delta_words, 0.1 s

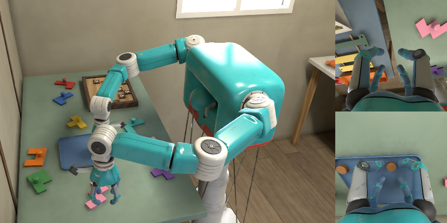R -215 961 1151, 0 100 0, -48 0 -88, 44, tips 0 -28 123, 28 0 123, 0 29 123, -29 0 123. L -141 816 749, 0 100 -1, -78 1 63, 45, tips 0 29 123, 29 0 123, 0 -29 123, -29 0 123. Base. Camera 993, 3 55 83, 100 -6 0

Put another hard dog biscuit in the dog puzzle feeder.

R right 1 down 2 tipaway 0 close 4t500504500i496500500m500496500r504500500 L right 0 close 1t500499500i499500500m500500500r500500500 B500500500
